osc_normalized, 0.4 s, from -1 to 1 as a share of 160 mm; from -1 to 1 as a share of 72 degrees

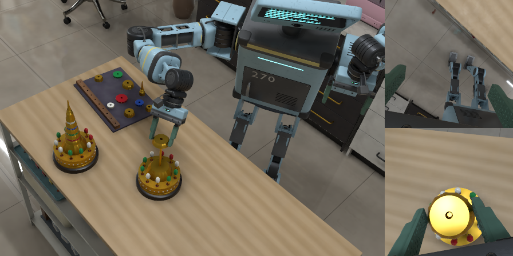R 574 -290 236, 54 -4 -84, -7 -100 0, 59. L 364 234 427, 0 0 -100, 0 -100 0, 110. Base. Camera 1525 57 1356, -67 -17 -72, -34 94 9

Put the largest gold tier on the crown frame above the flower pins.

[-0.006, 0.004, -0.074, 0.000, 0.000, 0.000, 0.10, 0.000, 0.000, 0.000, 0.000, 0.000, 0.000, -1.00, 0.000, 0.000, 0.000]
